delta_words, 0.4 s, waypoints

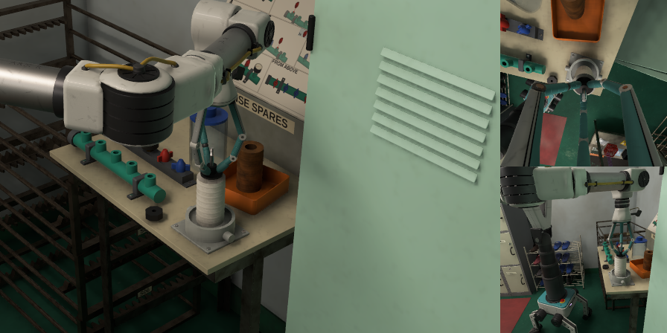R -37 799 1362, 0 100 0, 46 0 -89, 14, tips 0 -12 198, 11 8 199, -13 7 199. Base. Camera 951, 2 50 86, 100 -5 0

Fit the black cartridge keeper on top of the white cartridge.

R left 2 down 1 away 4 close 14t499507498i488495496m516492494 B500500500
